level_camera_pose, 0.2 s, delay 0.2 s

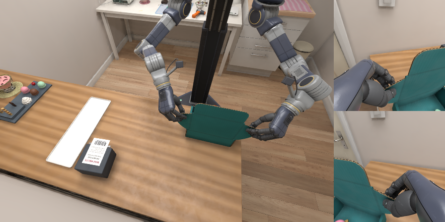R 59 533 363, 62 77 -16, -25 0 -97, 0, tips 16 40 124, 22 52 126, 5 52 124, -12 51 121, -27 49 110. L 311 533 295, -62 77 17, 26 0 97, 0, tips 17 -39 123, 24 -51 124, 5 -51 125, -13 -49 122, -28 -51 109. Base. Camera 712, -1 81 59, 100 1 0
R515633341562577484475500403000t500500500i500500500m500500500r500500500l500500500 L578633324438577517526500597000t500500500i500500500m500500500r500500500l500500500 B500500500

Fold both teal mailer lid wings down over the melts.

R515633342558577474458500409000t504531483i497479490m500494496r501496498 L578633325436577506509500600000t503469484i496516493m500509496r501505498l501501500
